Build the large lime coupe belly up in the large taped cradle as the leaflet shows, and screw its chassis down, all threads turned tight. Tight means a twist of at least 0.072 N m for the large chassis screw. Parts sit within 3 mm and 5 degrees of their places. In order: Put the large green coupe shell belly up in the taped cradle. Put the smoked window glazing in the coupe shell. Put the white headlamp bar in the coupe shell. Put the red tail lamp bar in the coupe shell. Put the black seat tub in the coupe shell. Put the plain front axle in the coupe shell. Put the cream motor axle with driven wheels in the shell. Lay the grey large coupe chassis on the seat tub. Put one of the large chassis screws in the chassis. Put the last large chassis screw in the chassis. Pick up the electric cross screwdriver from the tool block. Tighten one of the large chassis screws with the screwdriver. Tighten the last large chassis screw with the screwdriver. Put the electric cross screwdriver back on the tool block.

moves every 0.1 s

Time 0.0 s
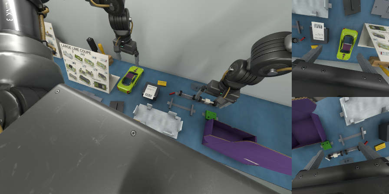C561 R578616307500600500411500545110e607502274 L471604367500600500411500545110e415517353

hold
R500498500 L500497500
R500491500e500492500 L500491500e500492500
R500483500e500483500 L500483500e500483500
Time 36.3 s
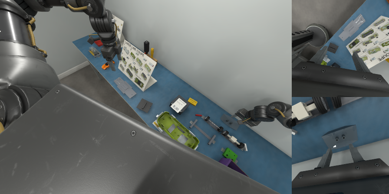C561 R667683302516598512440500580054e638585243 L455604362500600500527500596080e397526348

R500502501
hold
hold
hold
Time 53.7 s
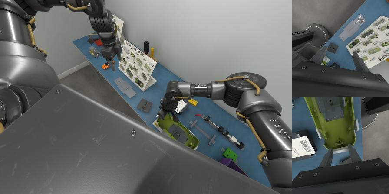C561 R529673307500600500426500432047e581574297 L455604362500600500527500596080e397525348

R502516499
R502515499
R501513499
R499511500
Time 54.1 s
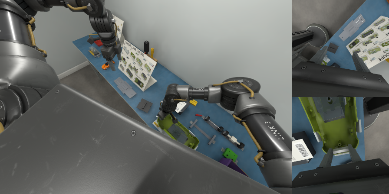C561 R529679307500600500426500433047e580579296 L455604362500600500527500596080e397525348

R499508500
R500505500
R500503500
hold
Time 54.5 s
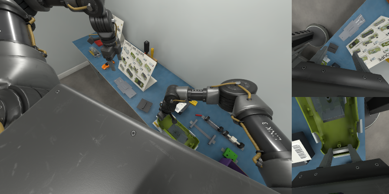C561 R529681307500600500426500433047e580580296 L455604362500600500527500596080e397525348

R500502500
hold
hold
R500501500
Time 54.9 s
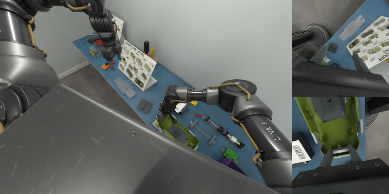C561 R529682307500600500426500433047e580581295 L455604362500600500527500596080e397525348

R500502500500500500510
R500502500500500500505
hold
hold
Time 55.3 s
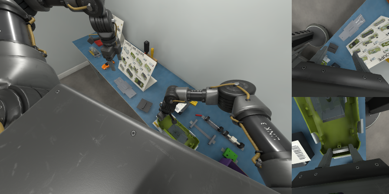C561 R529682307500600500426500433052e580581295 L455604362500600500527500596080e397525348

R500498500
R500489500
R502477499500499500510e505481505
R507464497500491500500
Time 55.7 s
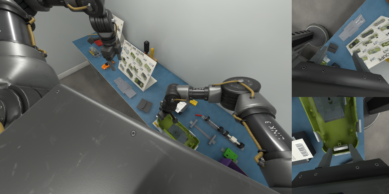C561 R530676307500600500427500432052e581578296 L455604362500600500527500596080e397525348

R515458494500482500500
R531465488499472500500
R546478483499464500500
R557490483499457500500
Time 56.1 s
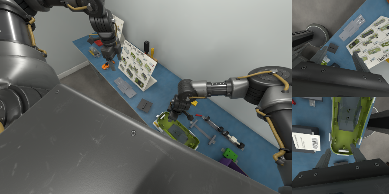C561 R543664302500600500461500408062e593565295 L455604362500600500527500596080e398525348

R559498488500454500500e547481480
R559505496500453500500e544484478
R557508504500451500500e538488478
R555510511500450500500e535498476
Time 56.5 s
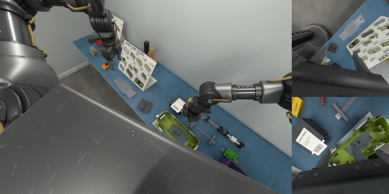C561 R566666301500600500526500404062e610559287 L455604362500600500527500596080e397525348

R553511515500450500500e533507474
R553512518500451500500e527511476
R555514520500451500500e522510479
R553515522500452500500e515510484
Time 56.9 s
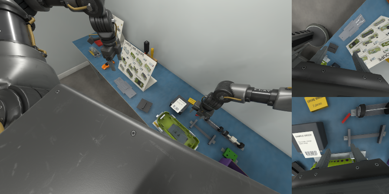C561 R588671309500600500581500441062e621562277 L455603362500600500527500596080e397525348

R552518521500454500500e509513489
R547521521501460500500e504516492
R541524518501467500500e499519496
R529526512501476500500e495519499
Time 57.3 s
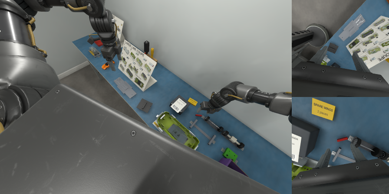C561 R607680316500600500599500490062e623568274 L455604362500600500527500596080e397525348

R516524506501484499500
R505514503501492499500
R500505501
hold
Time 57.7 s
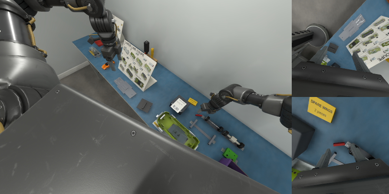C561 R609685318500600500600500500062e621573275 L455604362500600500527500596080e397525348

hold
hold
R498510499500506500500
R495519498499511500500
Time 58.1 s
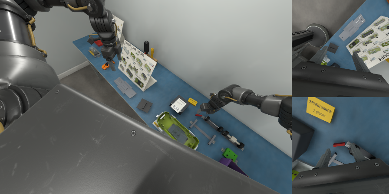C561 R608688317500600500600500495062e621574275 L455604362500600500527500596080e397525348

R494522497499510500500
R497518500
R500516500
R500514499
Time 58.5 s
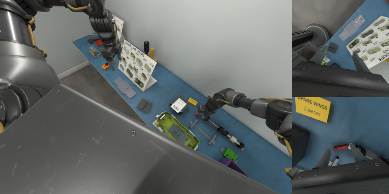C561 R608695317500600499599500489062e617581275 L455604362500600500527500596080e397525348

R500511500
R500510500
R500508500
R500505500
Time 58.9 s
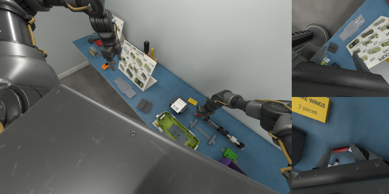C561 R607699317500600499599500489062e615584275 L455604362500600500527500596080e397525348

hold
hold
hold
R500501500500500501460
R500501500500500501460
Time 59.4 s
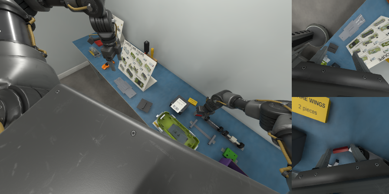C561 R608699317500600499599500489059e615584276 L455604362500600500527500596080e397526348

R500501500500500501460
R499501500500500500460
R499501500500500500490
R499501500500500500490
R499502500500500501490
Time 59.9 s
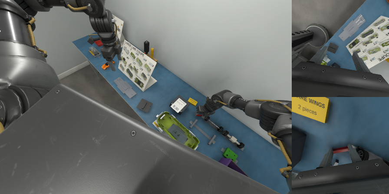C561 R608699317500600499599500489047e615584276 L455604362500600500527500596080e397526348

hold
hold
hold
hold
R499490500
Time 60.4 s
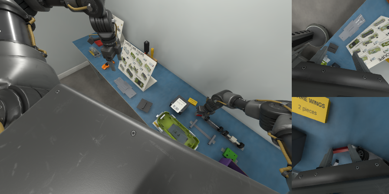C561 R608699317500600499599500489047e615584276 L455604362500600500527500596080e397526348

R498478499500499500500
R496464494500493500500
R488457485500485500500e525470489
R481456476500477500500
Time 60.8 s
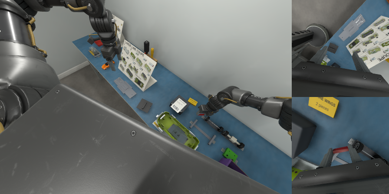C561 R604684313500600500600500502047e622575273 L455604361500600500527500596080e397525348

R473460468500472500500
R469465463500469500500
R467468461499468500500
R467472461499469500500
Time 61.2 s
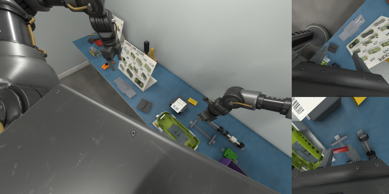C561 R592670299500600501590499543047e629563269 L455604362500600500527500596080e397525348

R469475464499473500500
R475481470499481501500
R482486478499487501500
R490493487
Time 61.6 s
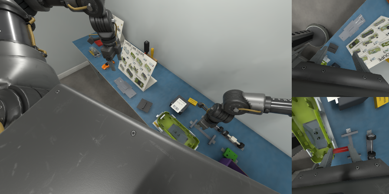C561 R583663288500600500577500564047e630558270 L455604362500600500527500596080e397525348

R496497495500498500500
hold
hold
hold
B497500495
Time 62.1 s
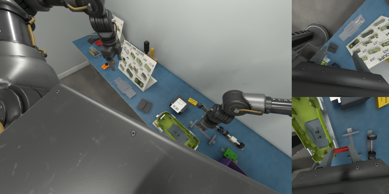C561 R582663288500600500576500565047e629558270 L455604362500600500527500596080e397525348

B490500482
L501499499 B482501466
B479501458
B482501465
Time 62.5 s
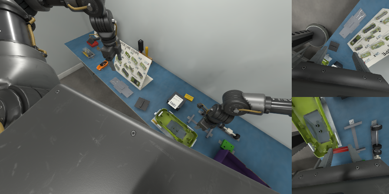C561 R582663288500600500576500565047e629558269 L455604361500600500527500596080e398525347

R501500498 B491500483
L498502503
R498501506 L497504507
hold
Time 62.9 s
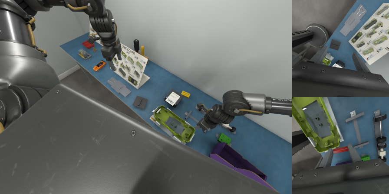C561 R582663288500600500576500565047e629558270 L455604362500600500527500596080e397525348

hold
hold
hold
hold
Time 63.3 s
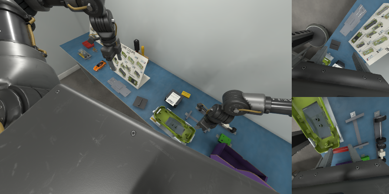C561 R582663288500600501576500565047e629558271 L455603362500600500527500596080e397525349

hold
hold
hold
R499491497
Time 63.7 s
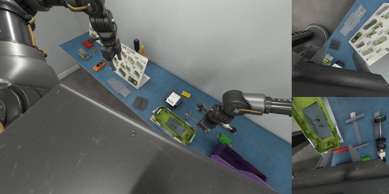C561 R582663288500600500576500565047e629558269 L455604361500600500527500596080e397525347

R497484493500498500500
R488491484500495500500
R478507475500493500500
R475521472499492500500
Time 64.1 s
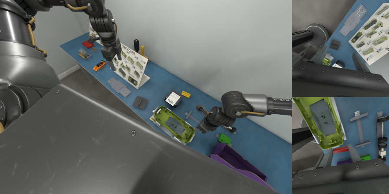C561 R577660283500600500573500569047e628558272 L455603362500600500527500596080e397525349

R479527476499492500500
R487527484500494500500
R495523492500497500500
R499514497
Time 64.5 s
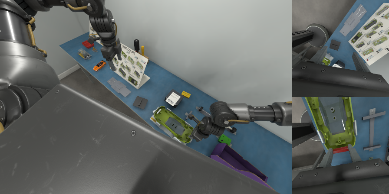C561 R572671275500600500567500575047e624569273 L455604362500600500527500596080e397525348

hold
hold
hold
hold
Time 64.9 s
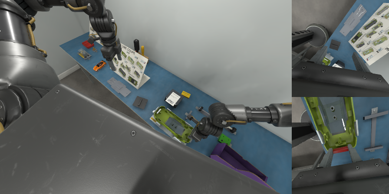C561 R572672275500600500567500575047e624570273 L455604362500600500527500596080e397525348

hold
R501499499
hold
hold
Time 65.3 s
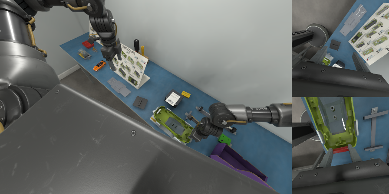C561 R572672275500600500567500575047e624570273 L455604362500600500527500596080e397525348

hold
R500507500
R501513500501499500500e503518490
R501517499e503521489
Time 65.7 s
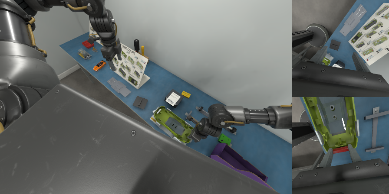C561 R572675275500600500566500575047e625573271 L455604362500600500527500596080e397525348

R501515500e501517492
R501513500
R500511500
R500509500
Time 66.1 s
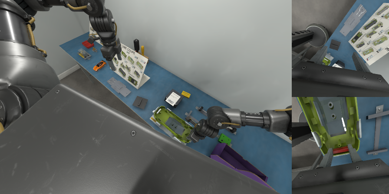C561 R572680275500600500566500575047e625578269 L455603362500600500527500596080e397525348

R500506500
hold
R500501500
hold
hold
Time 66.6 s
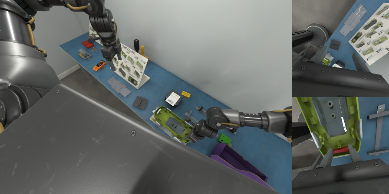C561 R572681275500600500566500575047e624579268 L455603362500600500527500596080e397525348

hold
R500501500
R500503500500500500510
R500503500500500500505
hold
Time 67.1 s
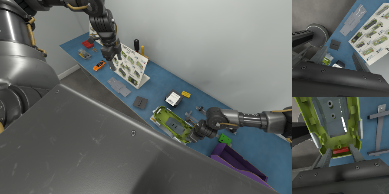C561 R572682275500600500566500575053e624580268 L455603362500600500527500596080e397525348

hold
R500498500 L501501499500500500505
R500489500 L504509497e504499502
R500478500500502500500 L509520495500501500500e508500505
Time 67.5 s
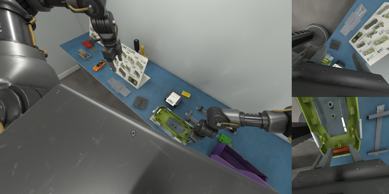C561 R572680275500600500566500575052e625579269 L456606361500600500527500596085e398525349

R503466500500509500500 L514531493e513509510
R508459500500517500500 L518539491500502500500e518518514
R516454500499529500500 L520545489
R523454500499538500500 L522547488500502500500
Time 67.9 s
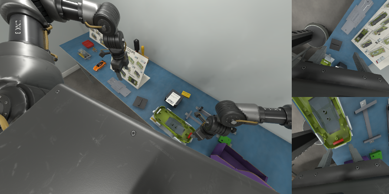C561 R576663275500600500585500553052e629567268 L463622357500600500529500596085e405531353

R528455500499544500500e522457480 L523548487500502500500
R529459499500545500500e522459476 L523548487500502499500
R529462499500546500500e520462474 L522548487500503499500
R528464500500546500500 L521549488
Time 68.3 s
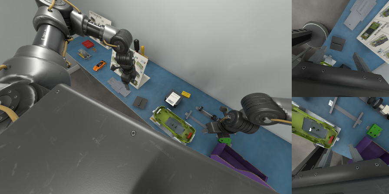C561 R588646275500600501600500492052e637550259 L472642352500600499532501595085e417543359

R528465501499546500500 L521548488501503500500
R528467500499545500500 L521549488
R529468500499546500500 L521550488500503499500e531535502
R529467500500546500500 L520550489500502499500
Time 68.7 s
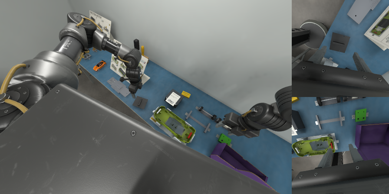C561 R599633275500600500575500434052e644539246 L481662347500600499536501593085e430558361

R529467500500545500500 L517546491501502499500
R529466500500545500500e506478469 L513543492
R530464500499546500500e504475470 L508535496500501500500
R531463501499545500500e501470471 L504527498500501500500
